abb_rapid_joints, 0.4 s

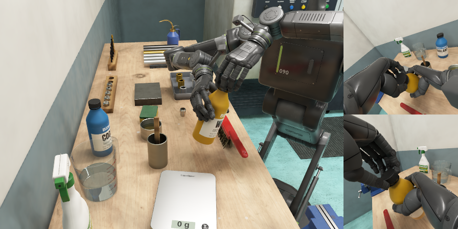R joints 58 56 -50 126 48 -42 88, 485 -88 188, 19 80 -57, 97 -6 23, 62, tips 14 10 124, 19 94 127, 5 82 125, -12 87 122, -28 88 110. L joints 126 11 -95 107 -113 77 -78, 460 -89 269, 26 -19 -95, -96 2 -27, 27, tips 15 -26 124, 28 -67 126, 4 -69 126, -12 -61 122, -27 -63 109. Torso joints 277. Camera 1147 271 642, -65 -54 -53, -63 77 -1
T_ROB_R: MoveAbsJ [57.7,56.3,-50.2,125.8,47.9,-42.4,87.7], vmax, fine, tool0;
T_ROB_R: g_MoveTo 62.2;
T_ROB_R: Set_thumb [14.3,10.5,123.6];
T_ROB_R: Set_index [19.1,93.9,127.4];
T_ROB_R: Set_middle [4.6,81.5,125.5];
T_ROB_R: Set_ring [-12.4,87.1,121.7];
T_ROB_R: Set_little [-27.9,88.0,109.6];
T_ROB_L: MoveAbsJ [126.0,11.4,-95.5,106.6,-112.8,77.5,-77.7], vmax, fine, tool0;
T_ROB_L: g_MoveTo 26.8;
T_ROB_L: Set_thumb [15.1,-26.0,123.9];
T_ROB_L: Set_index [27.9,-66.6,125.7];
T_ROB_L: Set_middle [3.8,-69.0,125.7];
T_ROB_L: Set_ring [-12.4,-60.7,121.9];
T_ROB_L: Set_little [-27.3,-62.8,109.4];
Set_torso [277.0];

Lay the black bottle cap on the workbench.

T_ROB_R: MoveAbsJ [58.0,56.3,-50.3,125.8,48.2,-42.5,87.3], vmax, fine, tool0;
T_ROB_R: g_MoveTo 47.0;
T_ROB_R: Set_thumb [21.0,62.4,106.5];
T_ROB_R: Set_index [19.9,76.1,128.6];
T_ROB_R: Set_middle [5.3,71.5,123.4];
T_ROB_R: Set_ring [-12.3,85.9,121.7];
T_ROB_R: Set_little [-27.9,88.1,109.8];
T_ROB_L: MoveAbsJ [126.3,9.6,-95.3,105.1,-111.3,80.8,-73.0], vmax, fine, tool0;
T_ROB_L: g_MoveTo 12.1;
T_ROB_L: Set_thumb [22.1,-71.1,99.8];
T_ROB_L: Set_index [20.0,-36.7,112.7];
T_ROB_L: Set_middle [4.5,-51.0,118.5];
T_ROB_L: Set_ring [-12.4,-60.6,121.9];
T_ROB_L: Set_little [-27.2,-62.8,109.4];
